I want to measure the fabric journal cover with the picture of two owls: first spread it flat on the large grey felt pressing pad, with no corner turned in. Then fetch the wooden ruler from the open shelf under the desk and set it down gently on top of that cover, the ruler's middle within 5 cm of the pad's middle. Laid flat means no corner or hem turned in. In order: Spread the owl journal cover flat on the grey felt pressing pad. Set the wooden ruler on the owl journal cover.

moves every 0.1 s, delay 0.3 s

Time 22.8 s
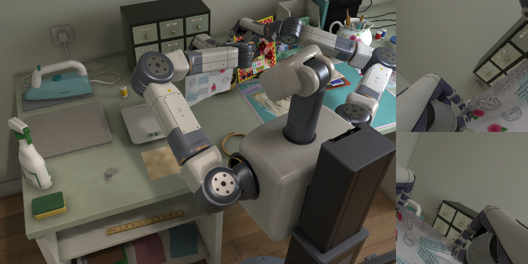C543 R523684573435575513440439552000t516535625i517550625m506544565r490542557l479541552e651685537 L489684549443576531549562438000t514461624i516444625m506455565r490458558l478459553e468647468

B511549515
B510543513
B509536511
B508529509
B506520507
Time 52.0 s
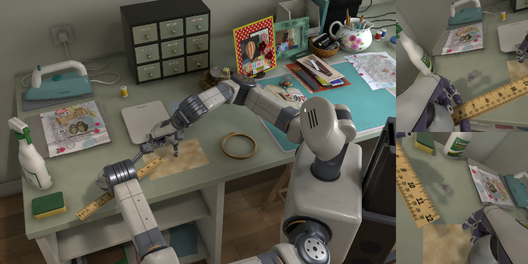C543 R468740492500600500403500525047t515504624i515589625m506544574r490541566l478539560e537719551 L442729445519596522575500434015t517475607i518435608m506456567r490458559l478460554e487704348

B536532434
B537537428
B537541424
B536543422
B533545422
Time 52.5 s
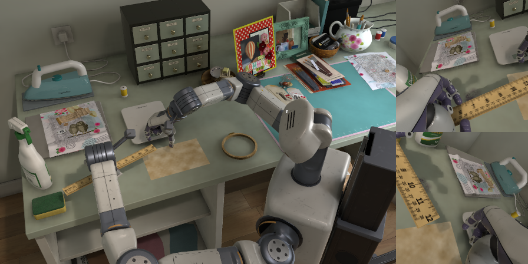C543 R464740508500600500410500543047t515504624i515589625m506544574r490541566l478539560e543719553 L429730468523596518561500420015t517475607i518435608m506456567r490458559l478460554e451704365

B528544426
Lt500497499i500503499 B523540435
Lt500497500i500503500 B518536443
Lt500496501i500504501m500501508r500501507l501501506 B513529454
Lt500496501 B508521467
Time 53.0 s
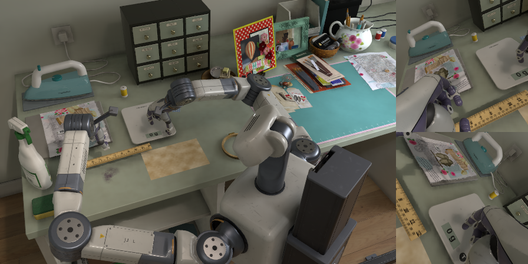C543 R463740524500600500423500564047t515504624i515589625m506544574r490541566l478539560e551719548 L420730494527596511539500408012t517474606i518438607m506456567r490458559l478460554e420704386

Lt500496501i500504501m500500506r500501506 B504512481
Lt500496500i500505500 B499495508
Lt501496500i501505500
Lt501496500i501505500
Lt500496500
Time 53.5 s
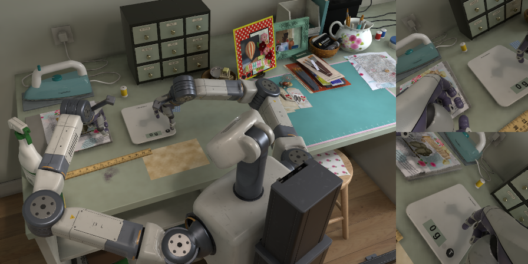C543 R467740531500600500434500575047t515504624i515589625m506544574r490541566l478539560e557719542 L419730508528596507524500403004t517469606i518443608m506457574r490460566l479461559e403704401

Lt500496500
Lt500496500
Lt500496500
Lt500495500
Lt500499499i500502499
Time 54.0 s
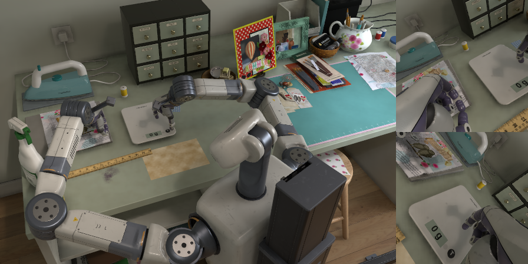C543 R466740530500600500432500573047t515504624i515589625m506544574r490541566l478539560e556719543 L419730506528596508527500404000t517463607i520449608m506457574r490460566l479461559e405704398

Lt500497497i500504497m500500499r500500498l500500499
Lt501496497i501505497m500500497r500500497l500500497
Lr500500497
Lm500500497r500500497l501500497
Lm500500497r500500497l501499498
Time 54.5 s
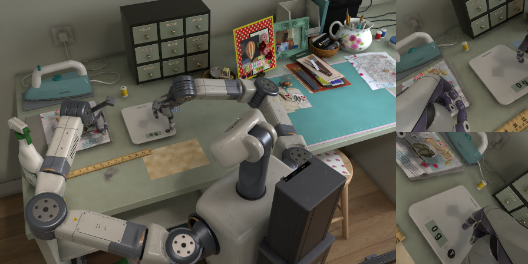C543 R466740530500600500432500573047t515504624i515589625m506544574r490541566l478539560e556719543 L419730506528596508527500404000t517461607i519449608m506457574r490460566l479461559e405704398

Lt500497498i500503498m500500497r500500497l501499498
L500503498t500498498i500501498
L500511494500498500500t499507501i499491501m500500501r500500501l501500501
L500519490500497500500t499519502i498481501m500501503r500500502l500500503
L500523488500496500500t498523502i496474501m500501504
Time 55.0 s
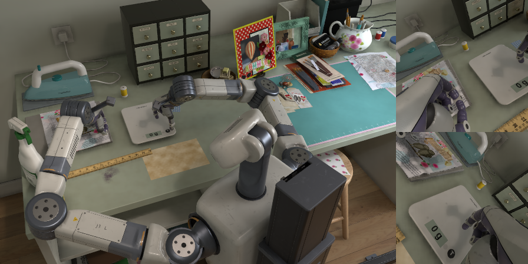C543 R466740530500600500432500573047t515504624i515589625m506544574r490541566l478539560e556719543 L419730506528596508527500404000t518460606i520449608m506456569r490460561l479460555e405704398

L500524488500496500500t499517501m500500505r500500502l499500503
L500525488500496500500t499509500r500500502l500500502
L500525487500497500500t499503499i500497499r500500502
L500524487500497500500t500501499r500500502l500501501
L500523488500497499500r500500502e499506486
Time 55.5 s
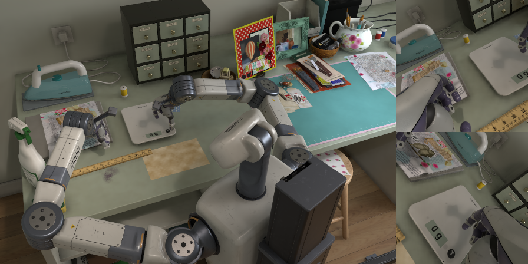C543 R466740530500600500432500573047t515504624i515589625m506544574r490541566l478539560e556719543 L419739501527596510532500405027t516482608i516423608m506457573r490460563l479460558e403708391

L500520490500497499500
L500514492500498500500
L500508496
hold
hold
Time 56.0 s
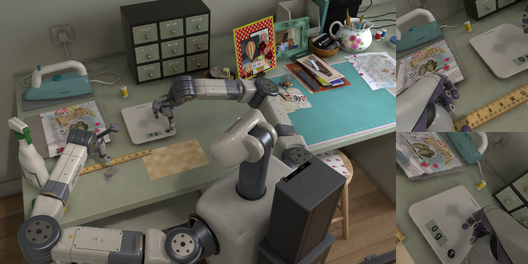C543 R466740530500600500432500573047t515504624i515589625m506544574r490541566l478539560e556719543 L419750496528595511537500407030t516484607i516422607m506457575r490460566l478461559e403711385

L500500500
L500500500500499500500
L501506499500498500500
L502514499500497500500
L502518498
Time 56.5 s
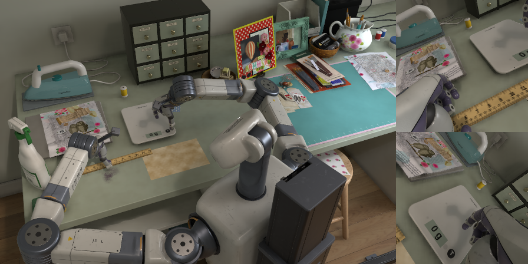C543 R466740530500600500432500573047t515504624i515589625m506544574r490541566l478539560e556719543 L419752494527596511538500407030t516484607i516422607m506457575r490460566l478461559e403712384

L501515499
L501512499
L500509500
L500506500
hold
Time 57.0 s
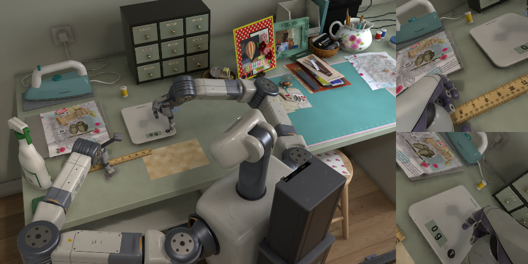C543 R466740530500600500432500573047t515504624i515589625m506544574r490541566l478539560e556719543 L420758494527596512540500408030t516484607i516422607m506457575r490460566l478461559e402714384

hold
Lt500498500i500503500
Lt500495499i500505500
hold
Lt501495500i501505500
L500502500i500505500
hold
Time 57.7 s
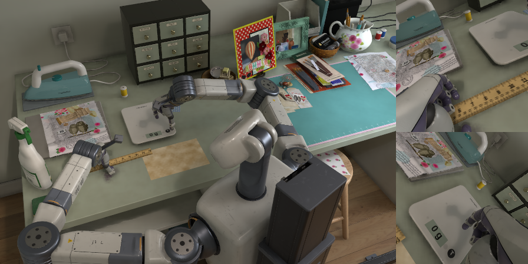C543 R466740530500600500432500573047t515504624i515589625m506544574r490541566l478539560e556719543 L420759494527596512540500408027t516483607i516424607m506457575r490460566l478461559e402715384

Lt500498500i501505500
Lt500498500i501505500
Lt500497500i501505500
Lt500496500i500505500
Lt500496500i500505500
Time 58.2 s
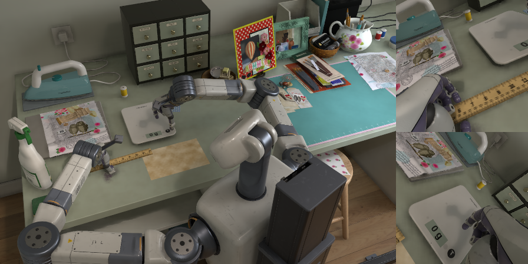C543 R466740530500600500432500573047t515504624i515589625m506544574r490541566l478539560e556719543 L420759494527596512540500408019t517478606i517431607m506457575r490460566l478461559e402715384

Lt500499500i500501500m500500499
Lt500497499i501503498m500500498r500500498l501500499
Lt500496498i501505497m500500497r500500497l501500497
Lt500494498i501507497m500500497
Li501508497m500500497r500500497
Lm500500497r500500497l501500498
Lm500500497l501499498
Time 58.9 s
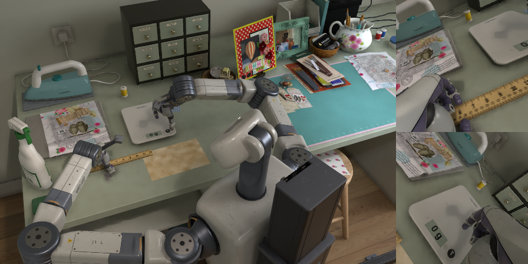C543 R466740530500600500432500573047t515504624i515589625m506544574r490541566l478539560e556719543 L420759494527596512540500408015t518475606i518434608m507457573r490460564l479461558e402715384

Lm500500497r500500497l501499498
Lm500500497r500500497l500500498
L499501500
L499497500m500500497r500499498l500500498
L499493500
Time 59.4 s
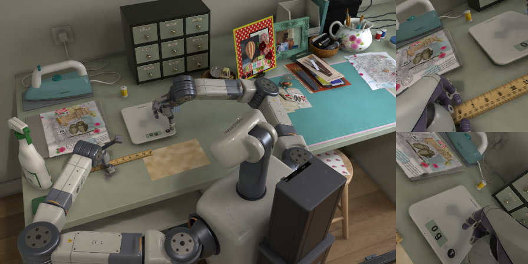C543 R466740530500600500432500573047t515504624i515589625m506544574r490541566l478539560e556719543 L420759494527596512540500408014t518475607i517434608m507457568r490460561l479460555e402715384

L500489501t499497498i501507497m500499498r499499498
L500485502t499499499i501505498r499499499l500499499
L498479505m500499501r499498500l500499500
L496472509m500500502r500499501l500499501e502486510
L495466515r500500502e503482516
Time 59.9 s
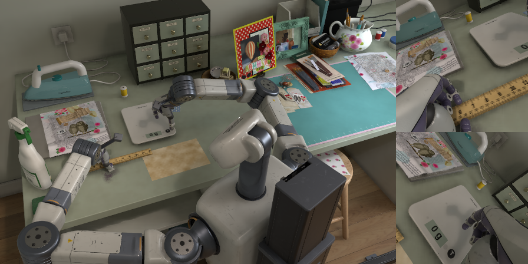C543 R466740530500600500432500573047t515504624i515589625m506544574r490541566l478539560e556719543 L420757494527596512540500408014t518475607i517434608m507456564r490459558l479460552e402714384

L494465518
L494470516
L495479511
L498489505
L500496502
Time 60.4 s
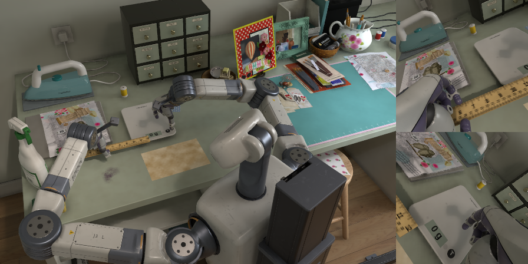C543 R466740530500600500432500573047t515504624i515589625m506544574r490541566l478539560e556719543 L418743499527596512540500408015t517475607i518435608m507456566r490459559l478459553e403708389

hold
hold
L488501509500496500500
L476502520500493500500
L464503530499490500500
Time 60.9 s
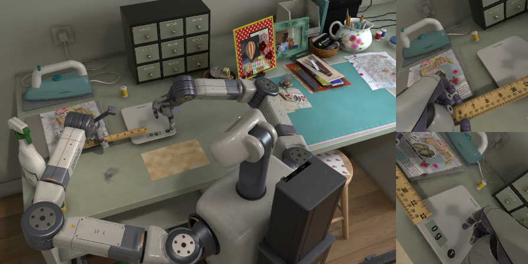C543 R466740530500600500432500573047t515504624i515589625m506544574r490541566l478539560e556719543 L417738502527596512540500408015t517475607i518435608m507456566r490459559l478459553e404706393

L459503534500489500500t499498498i501505498m500500501l500501501e506496532
L456503536500487500500t499497498i501506498e508497536
L456502536501487501500t499496498m500500499r500499499l500500499e509500540
L457503536500487501500i501507497m500499498r500499498e512502543
L456503537500487501500t500495497i501508496m500500497l501499498e517503547
